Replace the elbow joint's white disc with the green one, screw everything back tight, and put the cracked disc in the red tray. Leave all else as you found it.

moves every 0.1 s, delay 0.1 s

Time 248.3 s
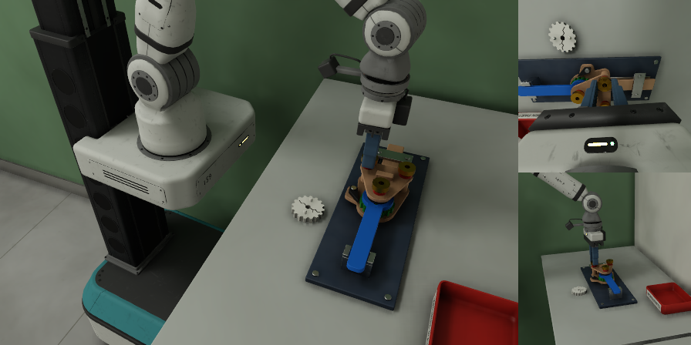C540 R547622402500600501534500594025e479513443

hold
hold
R500499500500496500500
R500499500500475500500
R500499500500452500500
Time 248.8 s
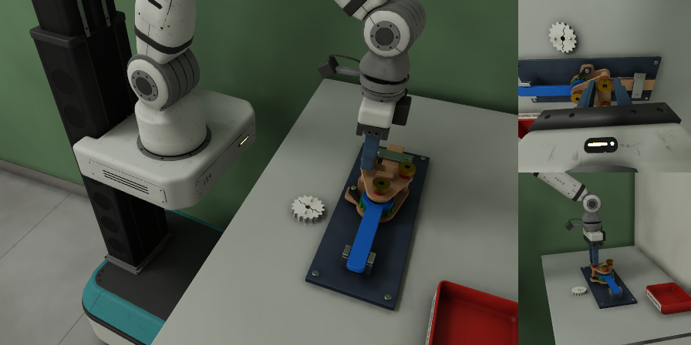C540 R547621402500600501531499595034e479513443

R500500500500438500500
R500500500500436500500
R500500500500436500500
R500500500500436500500
R500500500500435500500
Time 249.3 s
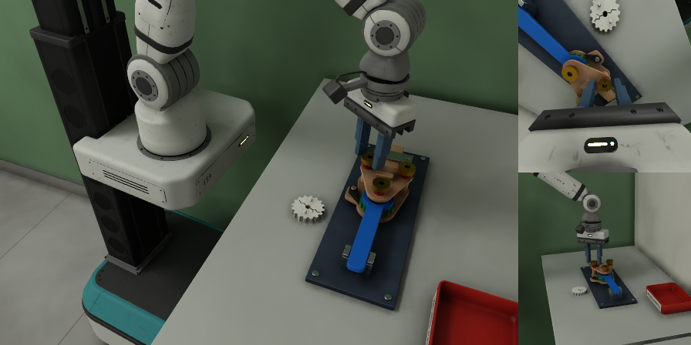C540 R547621402500600500432500574034e479513443

R500500500500435500500
R500500500500435500500
R500500500500436500500
R500500500500436500500
R500500500500436500500
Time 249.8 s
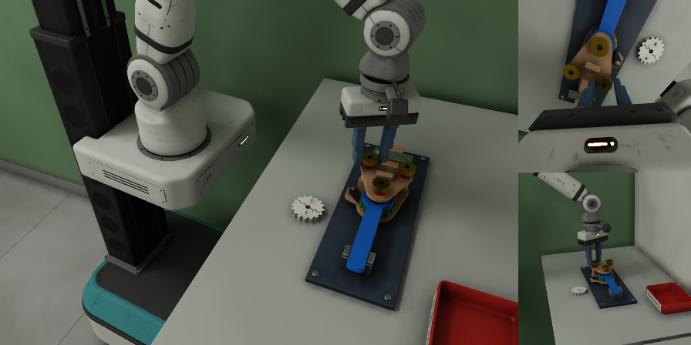C540 R547622402500600500402500482034e479513443

R500500500500435500500
R500500500500435501500
R500499500499436501500
R500499500500436500500
R500499500500436500500
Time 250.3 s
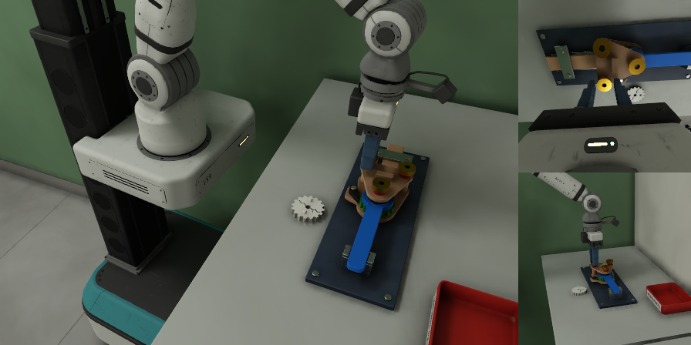C540 R547622402500600500473500404034e479513443

R500500500500435500500
R500500500500435500500
R499500500500437500500
R500500500500447500500
R500500500500460500466
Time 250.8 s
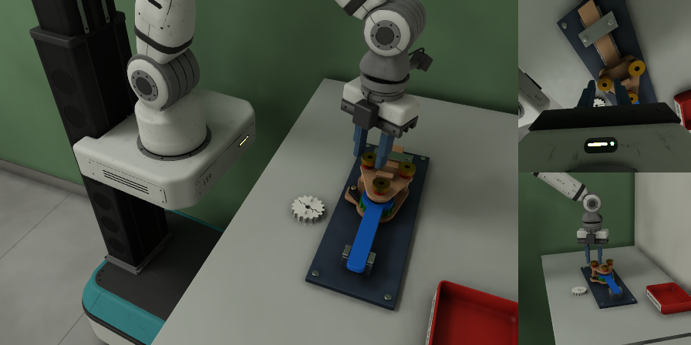C540 R547621402500600500574500433034e479513443

R500500500500477500500
hold
hold
hold
hold
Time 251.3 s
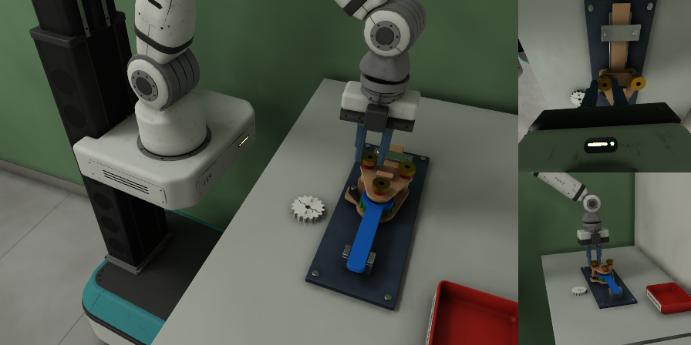C540 R547622401500600500594500466025e479513443

R500500500500504500500
R500500500500525500500
R500500500500548500500
R500500500500561500500
R500500500500564500500
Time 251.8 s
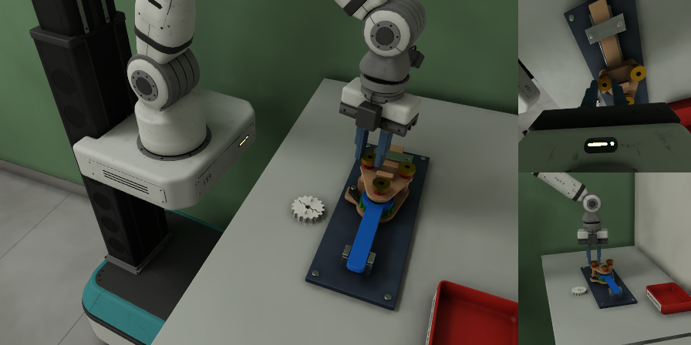C540 R547622402500600500571500430025e479513443

R500500500500564500500
R500500500500564500500
R500500500500565500500
R500500500500565500500
R500500499500565500500
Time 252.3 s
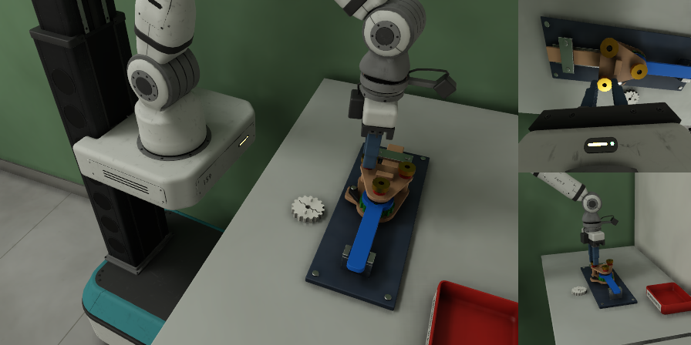C540 R547622402500600500458500409025e479513443

R500500499500564500500
R500500499500564500500
R500500499500565500500
R500500499499565500500
R500500499499565500500
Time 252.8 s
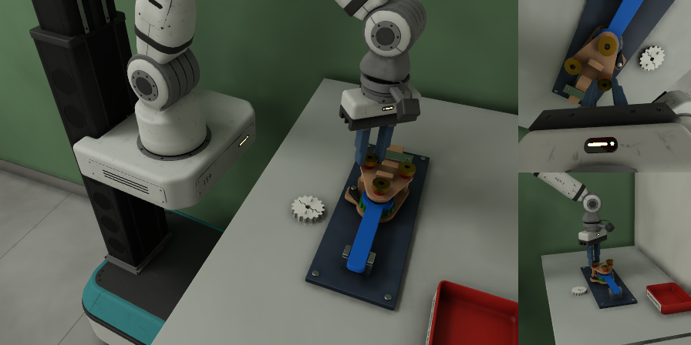C540 R547622402500600501400500498025e479513443

R499500499499564500500
R499500499500564500500
R499500499500564500500
R499500499499565500500
R499500499499565500500
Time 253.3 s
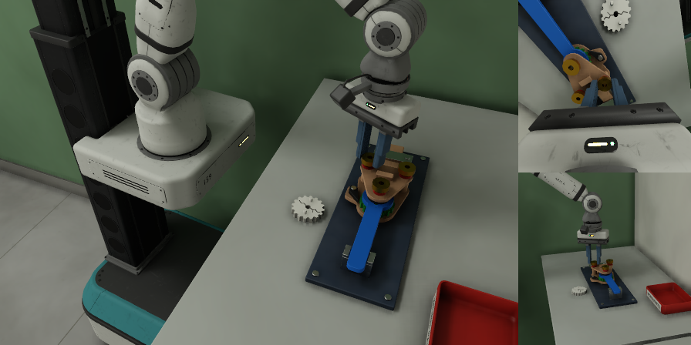C540 R547622402500600501445499583025e479513443

R499500499499563500500
R499500499499553500500
R499500500499541500500
R499500500499523500500
R499500500499509500500
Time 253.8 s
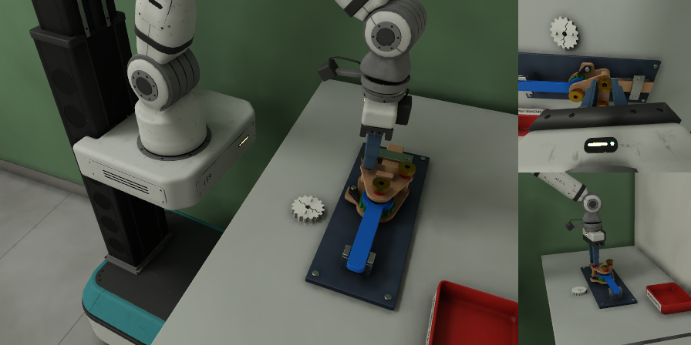C540 R547622402500600501531499595025e479513443

hold
hold
R499500500500500500510
R499500500500500500509
hold
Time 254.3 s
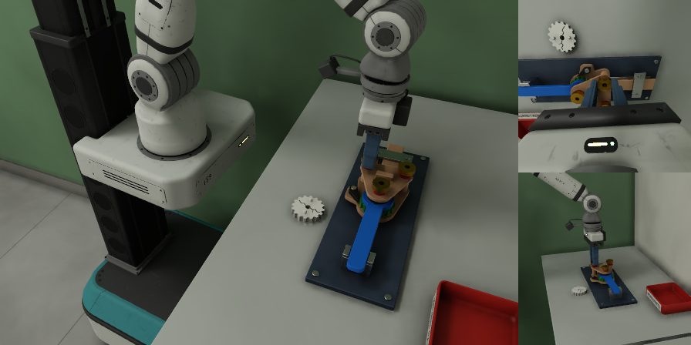C540 R547622402500600501535499594029e479513443

hold
R500499500499496500500
R500499500500475500500
R500500500500452500500
R500500500500438500500
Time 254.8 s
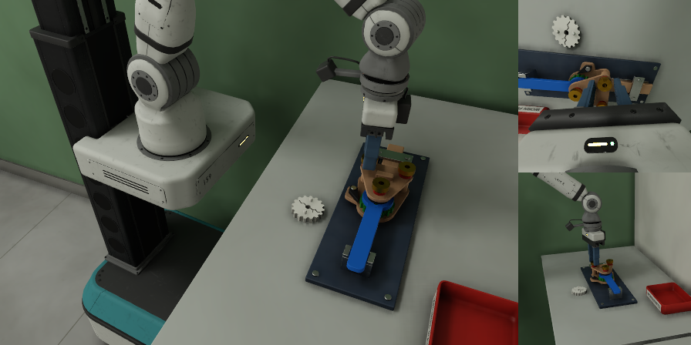C540 R547622402500600500503500600034e479513443

R500500500500436500500
R500499500500436500500
R500500500500436501500
R500500500500435500500
R500500500500435500500
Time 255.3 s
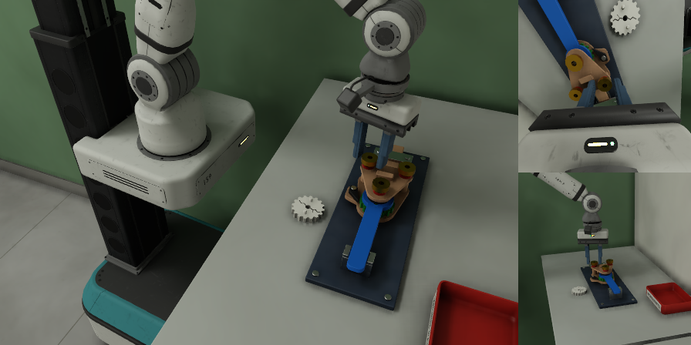C540 R547622402500600500412500547034e479513443

R499500500500436500500
R500500500500436500500
R500500500500435500500
R500500500500435500500
R499499500500436500500
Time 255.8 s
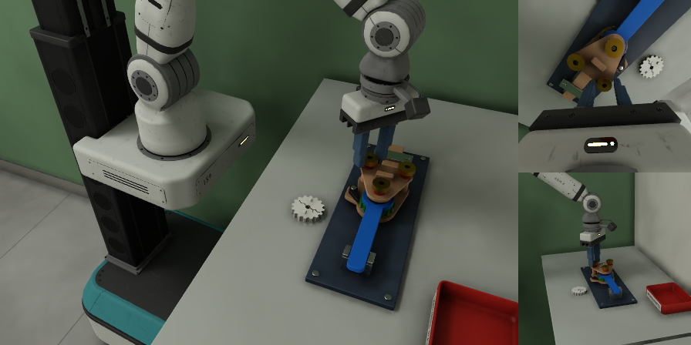C540 R547622401500600500413500450034e479513443

R500499500500436500500
R500500500499436500500
R500500500499435501500
R500500500500435501500
R500500500500435501500
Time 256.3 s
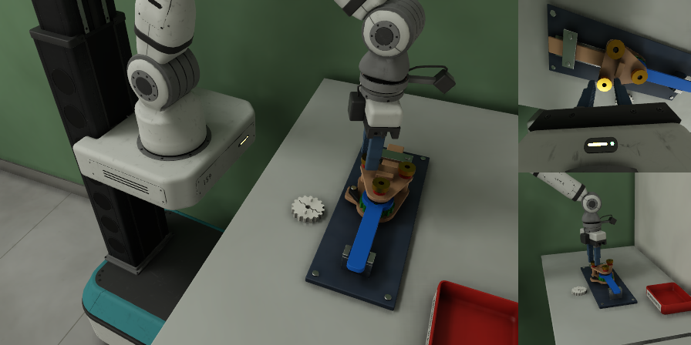C540 R547622402500600500518500402034e479513443

R500500500500436500500
R500499500500438500500
R500500500500447500500
R500500500500459500466
R500500500500477500500
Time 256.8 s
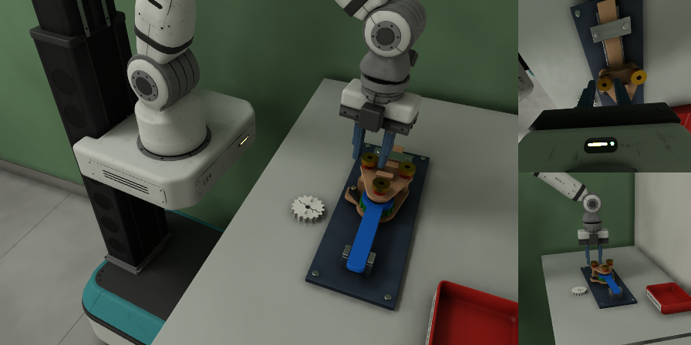C540 R547622402500600500591500458032e479513443

R500499500500491500500
hold
R500500500500504500500
R500500500500525500500
R500500500500548500500
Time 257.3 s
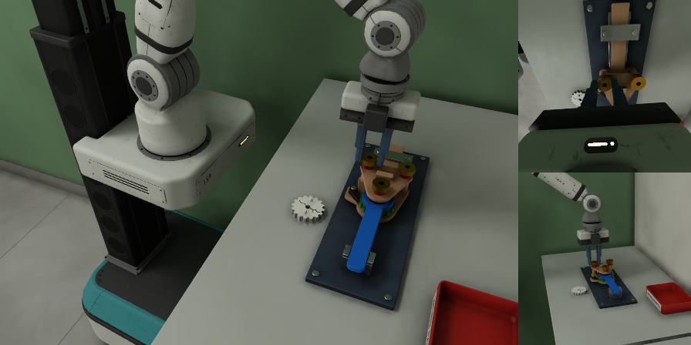C540 R547622402500600500592500462025e479513443

R500500500500562500500
R500500500500564500500
R500500500500564499500
R500500500500564499500
R500500500500565500500
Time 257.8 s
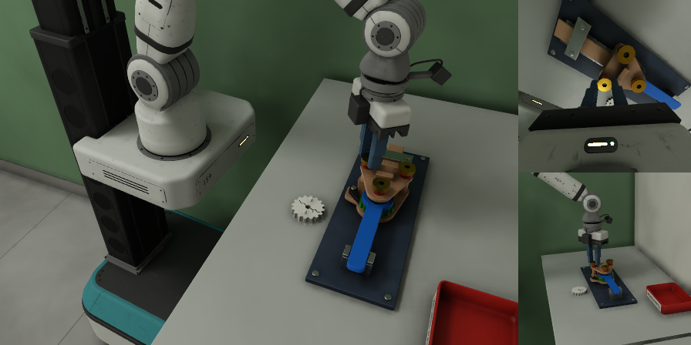C540 R547622402500600500513500401025e479513443

R500500500500565500500
R500500499500565500500
R500500499500564500500
R500500499500564500500
R500500499500565500500
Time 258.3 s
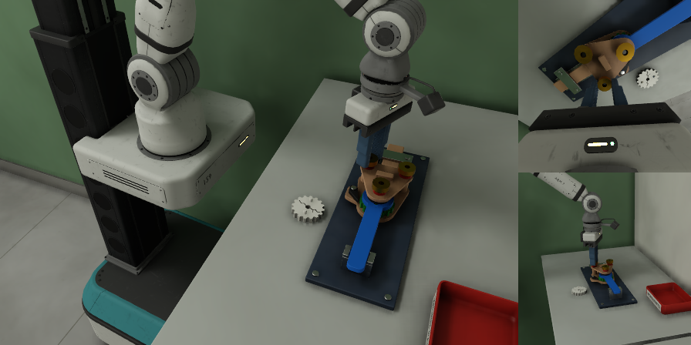C540 R547622402500600500411500455025e479513443

R500500499500565500500
R500500499500565500500
R499500499499564500500
R499500499499564500500
R499500499500565500500
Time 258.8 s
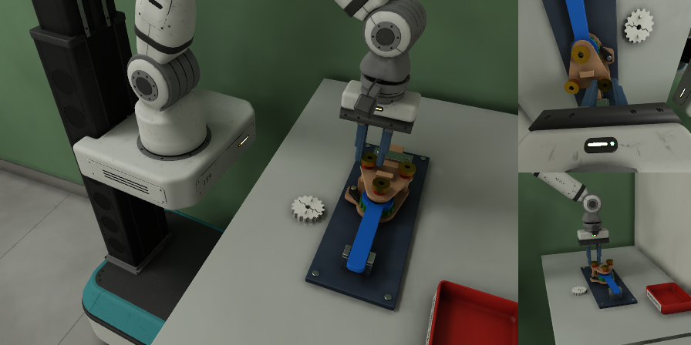C540 R547622402500600500414500551025e479513443

R499500499500561500500
R499500499499542500500
R499500499499521500500
hold
hold
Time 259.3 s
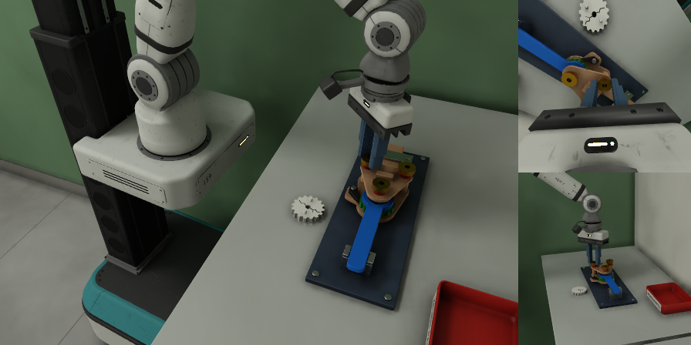C540 R547622402500600500467500594025e479513443

hold
R500500500500502500516
hold
hold
hold
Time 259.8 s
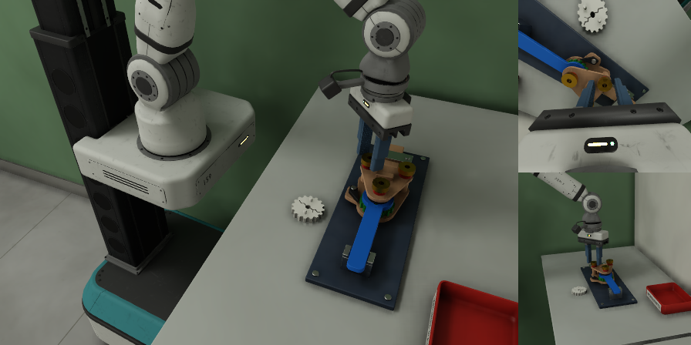C540 R547622402500600500469500595040e479513443

hold
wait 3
R499493500500483500500
R499486499500464500528
R496486498500448500500
R491493496500441500500
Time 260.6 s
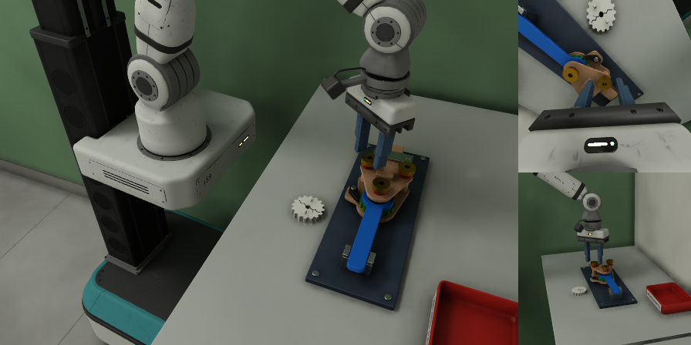C540 R547618401500600500441500581045e477513444

R481498491500437500500
R472499487500436500500
R464500484500436501500
R460500482500437501500
R461500482500437501500
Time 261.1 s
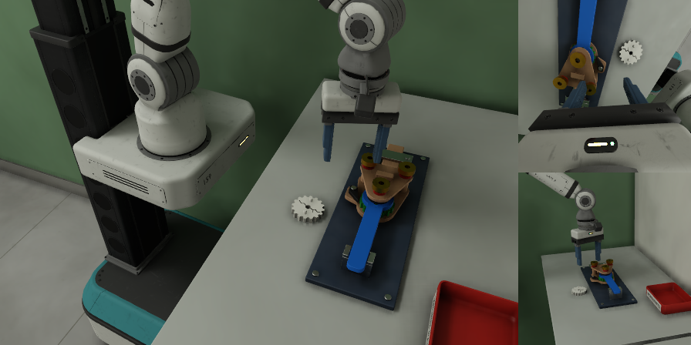C540 R536617397500600500400500497069e471511445

R465501484500437500500
R475508489499442500500
R484516493499451500500
R493527496500469501500
R498536498500487501500
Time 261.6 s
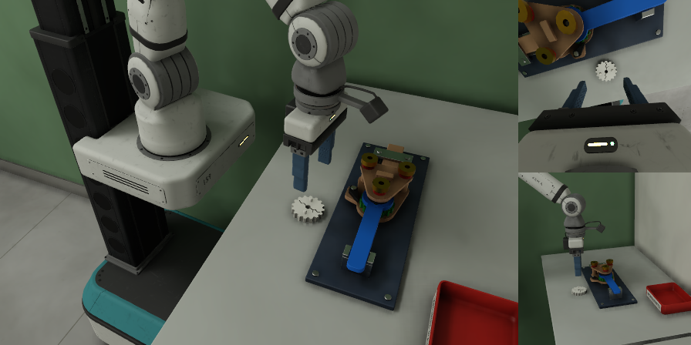C540 R521620390501600500449501414069e466510446

R500533500
R500523501
R500511500
hold
hold
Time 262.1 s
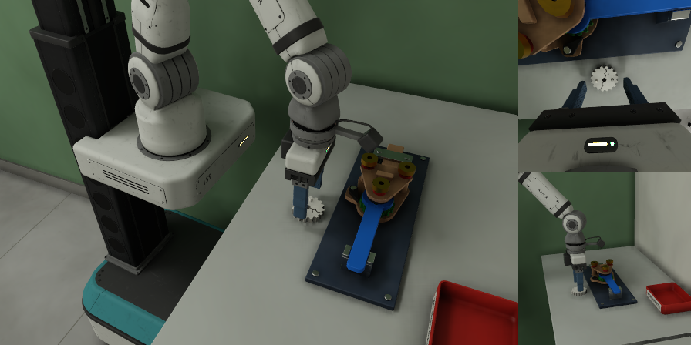C540 R520634390500600500460500408069e472512439

hold
hold
R501505500
R501509500
R501513500
